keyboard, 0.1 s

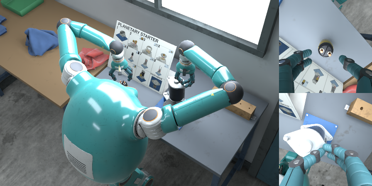R 132 1229 1047, -1 100 0, 97 1 -25, 0, tips 0 -9 145, 12 2 144, -12 10 146. L -203 1344 1204, 0 100 1, -100 0 -3, 62, tips 0 40 146, 12 -39 147, -12 -39 147. Base. Camera 1465, -6 78 63, 100 8 0

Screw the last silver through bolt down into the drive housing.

R> d1 s1 e7
